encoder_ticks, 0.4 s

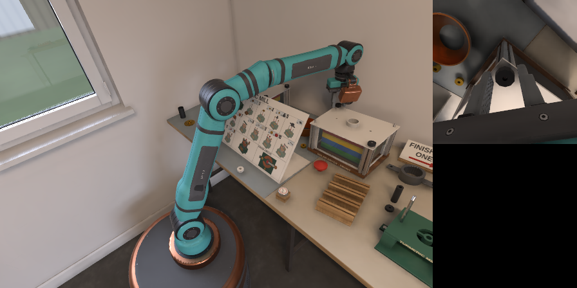R joints 9 20 73 0 87 115, 851 -123 173, 0 0 -100, 83 -56 0, 35. Base. Camera -32 -697 754, 33 73 -60, 85 -51 -15
2149,2274,2878,2049,3035,3361,35,0,0,2048

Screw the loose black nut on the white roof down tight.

2149,2276,2876,2050,3038,2837,39,0,0,2048
